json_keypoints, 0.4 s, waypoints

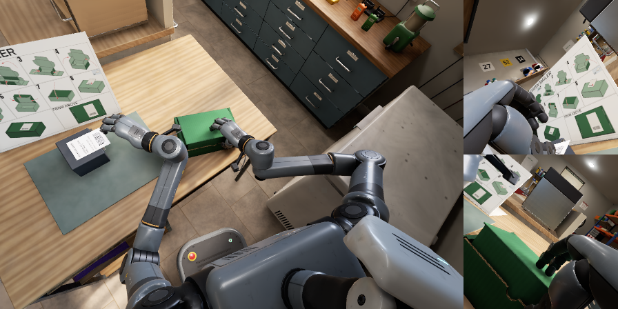R 523 -81 902, 38 12 -92, 88 27 40, 56, tips 17 13 124, 27 85 125, 6 85 125, -15 78 121. L 614 255 953, 46 52 -72, -48 -54 -69, 28, tips 17 -25 124, 26 -69 124, 6 -69 124, -15 -69 121. Base. Camera 172 162 1645, 32 -32 -89, -35 -91 20
{"right": {"points": [477.6, -95.4, 1012.6, 489.3, -90.6, 887.3, 556.0, -70.5, 917.3], "thumb": [16.7, 13.1, 123.7], "index": [27.1, 85.5, 124.6], "middle": [5.6, 85.4, 125.1], "ring": [-15.3, 77.8, 121.1]}, "left": {"points": [559.1, 193.4, 1040.1, 602.6, 242.4, 936.8, 625.8, 268.3, 970.0], "thumb": [16.5, -24.5, 123.8], "index": [25.5, -69.2, 124.5], "middle": [5.6, -68.9, 124.3], "ring": [-14.6, -69.5, 121.0]}, "base": [0.0, 0.0, 0.000]}

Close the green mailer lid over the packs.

{"right": {"points": [486.8, -91.1, 1013.6, 470.8, -95.2, 886.0, 556.9, -69.3, 908.0], "thumb": [16.7, 4.3, 123.7], "index": [28.2, 92.4, 124.6], "middle": [5.6, 91.8, 124.6], "ring": [-16.6, 89.1, 121.2]}, "left": {"points": [559.1, 193.3, 1040.1, 602.7, 242.4, 936.9, 625.8, 268.1, 970.0], "thumb": [16.3, -24.5, 123.5], "index": [25.5, -69.5, 124.3], "middle": [5.6, -69.1, 124.3], "ring": [-14.7, -69.4, 121.1]}}
